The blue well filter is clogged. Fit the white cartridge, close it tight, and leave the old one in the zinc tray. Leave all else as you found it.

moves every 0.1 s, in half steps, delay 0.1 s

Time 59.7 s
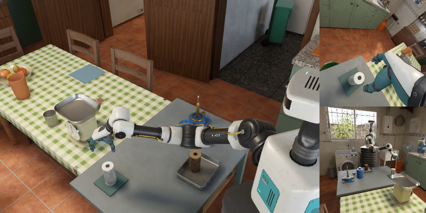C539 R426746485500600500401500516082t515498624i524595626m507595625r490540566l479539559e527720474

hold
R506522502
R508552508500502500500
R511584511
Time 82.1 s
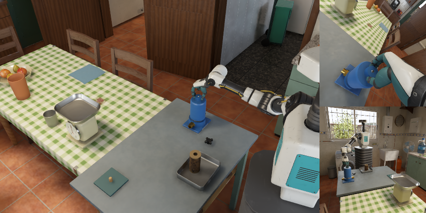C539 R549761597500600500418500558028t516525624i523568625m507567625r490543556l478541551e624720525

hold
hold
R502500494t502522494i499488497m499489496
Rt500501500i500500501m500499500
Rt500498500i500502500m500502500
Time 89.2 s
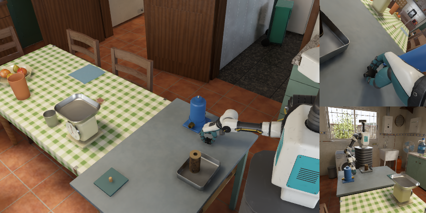C539 R560807554500600500408500539027t515524624i523567625m506565625r490541563l479539557e646739500

Rr500500497l500500498
R499484497r500500497l500500498
R498460499
R497428507t503528491r500501497l500501498
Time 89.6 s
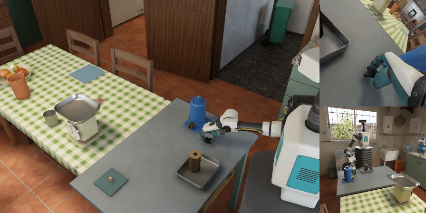C539 R560805554500600500408500539027t515524624i524567625m506565625r490540560l479540554e647739501

R495396517
R490376533500498500500
R485372546i498486496r499501498l500501498
R480378557498498499500
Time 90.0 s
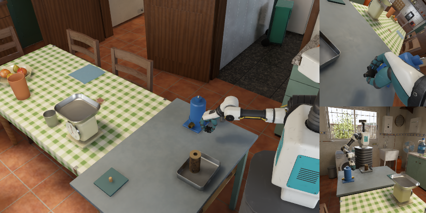C539 R559784559500600501408499538027t515524624i524567625m506565625r490541557l479541552e652728512

R476380566498498499500
R476386572500496500500
R474390580
R474400587
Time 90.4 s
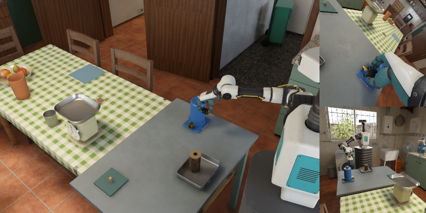C539 R555761573500600500407500536027t515524624i523567625m506565625r490542556l478541551e650710527

R473414589500498500500
R474438582
R476470570
R482504551
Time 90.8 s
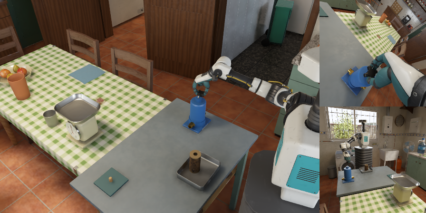C539 R549746591499600499406500535027t515524624i523567625m506565625r490542556l478541551e634710530

R491528527
R498532510503500499500
R503518499
hold
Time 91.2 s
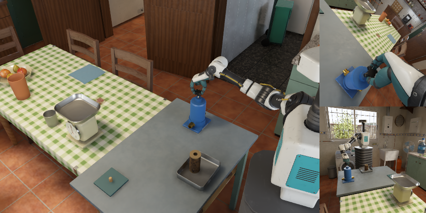C539 R547750597500600499406500535027t515524624i523567625m506565625r490542556l478541551e622713529

R502496496
hold
hold
hold
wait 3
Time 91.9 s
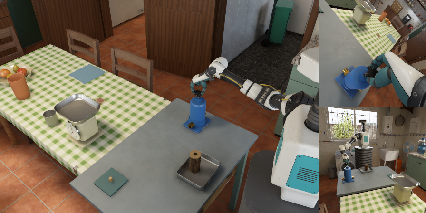C539 R548751597500600500406500535027t515524624i523567625m506565625r490542556l478541551e622714529

hold
hold
R502496494
R502494494
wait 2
R501498498
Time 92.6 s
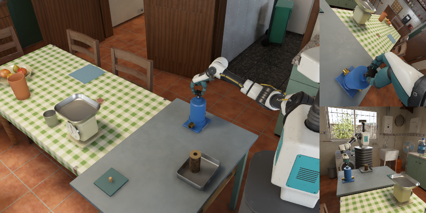C539 R548751596500600500406500535027t515524624i523567625m506565625r490542556l478541551e622714529

hold
R501502498
R501502498
R501504498
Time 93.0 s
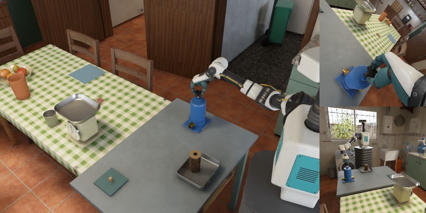C539 R548752597500600500406500535027t515524624i523567625m506565625r490542556l478541551e622714529

R501506498
R502508496
R502506496
R502502496
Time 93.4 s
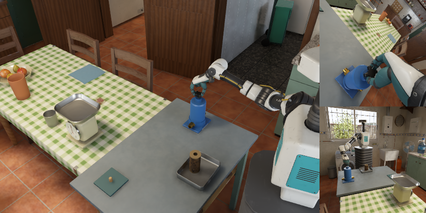C539 R548754597500600500406500535027t515524624i523567625m506565625r490542556l478541551e622715528

Rt502528491m499487495r500501500
R502500496
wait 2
R503500497500528500500
R503500497500558500500
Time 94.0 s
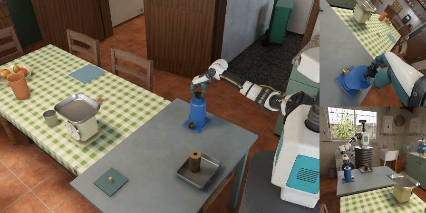C539 R548754597500600500407500536027t515524624i522567625m506565625r490543556l478541551e621715528

R503500497500572500500
R505500498500576500500
R505500498501576498500
R505500498501570498500
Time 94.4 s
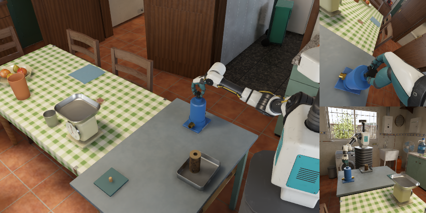C539 R548754597499600500435499576026t514525624i522567625m506565625r490543556l478541551e623720525

R503500497501546498500
R503500497500520500500
hold
hold
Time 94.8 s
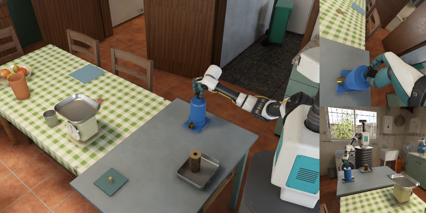C539 R548754597499600500458499591027t514525624i522567625m506565625r490543556l478541551e617724521

Rt502521494i500489497m500489496
R501498498499502497500t500507499i500496499m500496499
Rt500499500i500501500m500501500
R500496500t500497500i499503500m499503500
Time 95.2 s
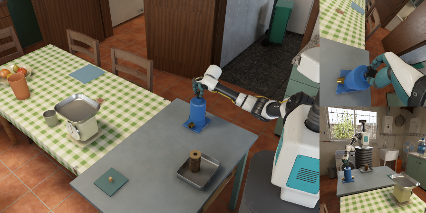C539 R548754597500600500458500591028t514523624i523567625m507566626r490543556l478541551e616724521

R500494500t500496500i500505500m499505500
Rt500489499i500514500m499516499r500500503l500500503
R493492497t500489499i501510500m500514499r500499504l500499503
R487494494t500494500m501508500r500498507l501498506
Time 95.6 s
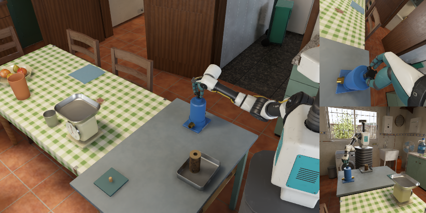C539 R548754598500600500459500591046t514515624i523577625m506577625r490542558l478541552e615724521

R474494495500498500500t501500500r500499504l500499504
R467496501500496500500r500501503l500500503
R463494510502494501500r500500502l500500502
R468496519t501502501r500500502
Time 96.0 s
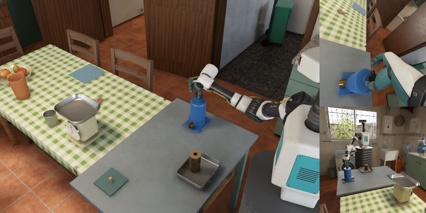C539 R543754598500600499457501590054t514511624i523580625m507581625r490542563l478540557e609724520

R477496527502496501500t502503501
R490496533500496500500t502505501r500499501l501500501
R502496536500496500500t502506500r500499501
R514496534502496501500t501506500
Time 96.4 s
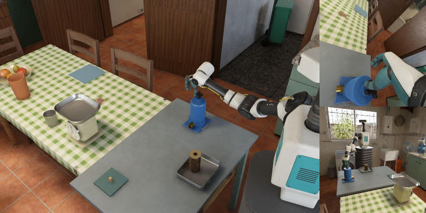C539 R539754604500600499454501589055t516510625i523580625m507581626r490541565l479539559e600720520

R526496526502496501500t500506499r500500501
R534496517500496500500t498505499
R541496507500496500500t497504499
R541496496502494501500t496501500
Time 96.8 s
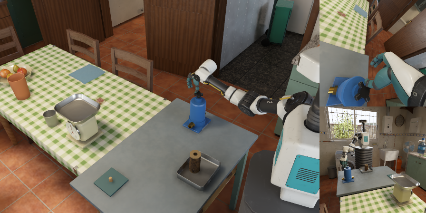C539 R543754610500600499452500588049t518517624i523580625m507581626r490540566l479540559e601716523

R538496482t496499500
R532498470500496500500t496497500
R521498461498494499500t497495500
R508498456498494499500t498494500
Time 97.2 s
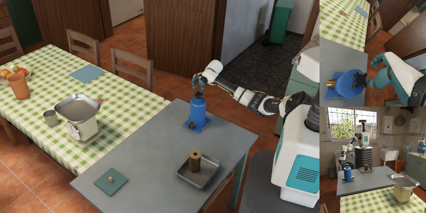C539 R550754607500600500449500586046t514519624i523580625m507581626r490540566l479540559e613719524

R495496456500496500500t499493501
R485498459500496500500t500494501
R473496467500496500500t501494501
R466498477500494500500t503496500
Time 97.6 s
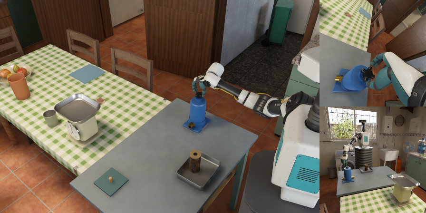C539 R549754599500600500446500584052t512513624i523580625m507581626r490540566l479540559e619722523

R461496490
R461496501500496500500t505499500
R465496511500496500500t505501500
R471496522500496500500t505503500
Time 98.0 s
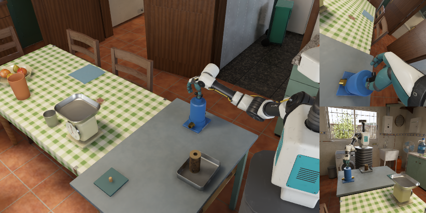C539 R541754598500600500443500582057t513508624i523580625m507581626r490540566l479540559e611723521

R480496531500496500500t504505500
R491496535502496501500t503506500
R505496535502496501500t501507500
R517496531502496501500t500507500
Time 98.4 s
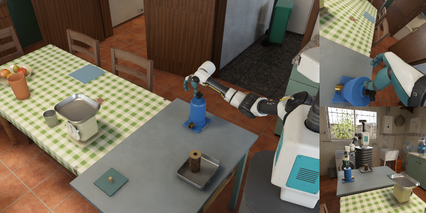C539 R537754604500600500441500581056t518509624i523580625m507581626r490540566l479540559e601718522

R529494523500496500500t498507500
R537496516500496500500t497505500
R541496505500496500500t495503500
R541498491500496500500
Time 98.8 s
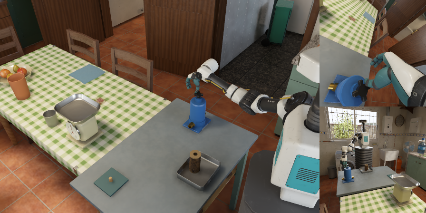C539 R542754609500600500438500579048t519517624i523580625m507581626r490540566l479540559e603715524

R538496477500494500500t495498500
R531498468500494500500t496496500
R519498460500494500500t497494500
R506498455500496500500t498493500
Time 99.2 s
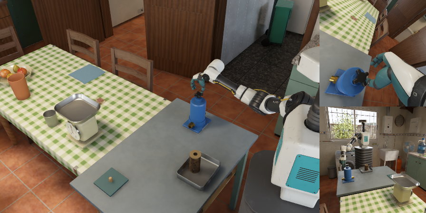C539 R549754606500600500436500577046t514519624i523580625m507581626r490540566l479540559e615718526

R492496457500496500500t500493500
R480496461500496500500
R470496470500496500500t502496500
R464498478500496500500t503497500
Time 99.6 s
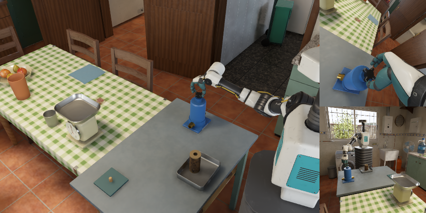C539 R547754598500600500434500575052t511513624i523580625m507581626r490540566l479540559e620721524

R462496492500496500500t504498500
R462496503500496500500t505500500
R466496514500496500500t505502500
R473496523500496500500t505504500
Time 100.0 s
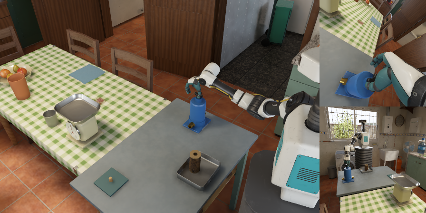C539 R540754597500600500431500573057t513508624i523580625m507581626r490540566l479540559e612722522

R484496532500496500500
R494496534502496501500t502506500
R509496534502496501500t501507501
R520496530502496501500t499508501
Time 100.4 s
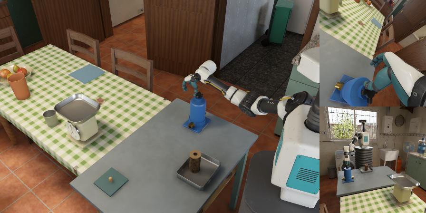C539 R537754604500600500429500570056t519509624i523580625m507581626r490540566l479540559e602717523

R532494522500494500500t497507500
R538496512t495504500
R543496501500496500500t494501500
R542498488502496501500t494498500
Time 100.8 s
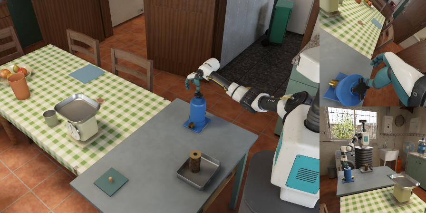C539 R542754608500600500427500568047t518519625i523580625m507581626r490540566l479540559e603714526

R536496476502494501500t495496500
R528498466500494500500t497494500
R514498458t499493500
R503498453498496499500t500493500
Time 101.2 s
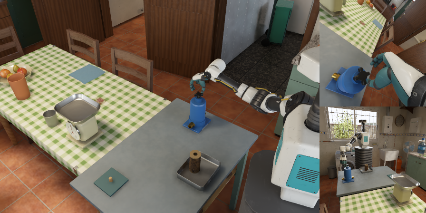C539 R549754604500600500425500566048t512517624i523580625m507581626r490540566l479540559e616717527

R490496457500494500500t501494500
R481496464t502495500
R469496471500496500500t503497500
R462496482498496499500t504498500
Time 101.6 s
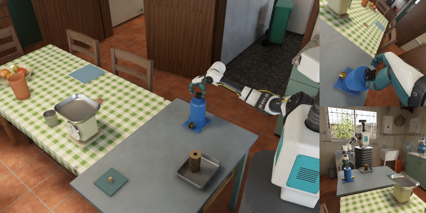C539 R546754597500600500423500563054t511511624i523580625m507581626r490540566l479540559e621719525

R461496494500496500500t505500500
R463496506500496500500
R468496519500496500500t505503500
R473496523500496500500t504505500
